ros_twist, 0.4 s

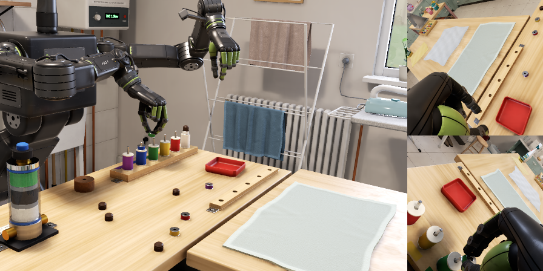R 400 66 118, 10 -3 -99, 93 35 8, 9, tips 16 30 124, 23 51 124, 6 56 126, -10 43 57, -21 42 52. L 521 221 282, 0 0 -100, -88 47 0, 8, tips 15 -30 125, 16 -64 126, 6 -43 74, -10 -40 66, -21 -39 59. Base. Camera 1220 -1014 476, -50 83 -26, 85 53 6

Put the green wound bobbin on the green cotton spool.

right_twist: {linear: {x: -0.004, y: 0.013, z: 0.003}, angular: {x: -0.17, y: -0.62, z: -0.01}}
right_gripper: {position: 0.000}
right_thumb: {thumb_x: 0.000, thumb_y: 0.000, thumb_z: 0.000}
right_index: {index_x: 0.000, index_y: 0.000, index_z: 0.000}
right_middle: {middle_x: 0.000, middle_y: 0.000, middle_z: 0.000}
right_ring: {ring_x: 0.000, ring_y: 0.000, ring_z: 0.000}
right_little: {little_x: 0.000, little_y: 0.000, little_z: 0.000}
left_twist: {linear: {x: 0.000, y: 0.000, z: 0.000}, angular: {x: 0.00, y: 0.00, z: 0.00}}
left_gripper: {position: 0.008}
left_thumb: {thumb_x: 0.000, thumb_y: 0.000, thumb_z: 0.000}
left_index: {index_x: 0.000, index_y: 0.000, index_z: 0.000}
left_middle: {middle_x: 0.000, middle_y: 0.000, middle_z: 0.000}
left_ring: {ring_x: 0.000, ring_y: 0.000, ring_z: 0.000}
left_little: {little_x: 0.000, little_y: 0.000, little_z: 0.000}
cmd_vel: {linear: {x: 0.000, y: 0.000}, angular: {z: 0.000}}
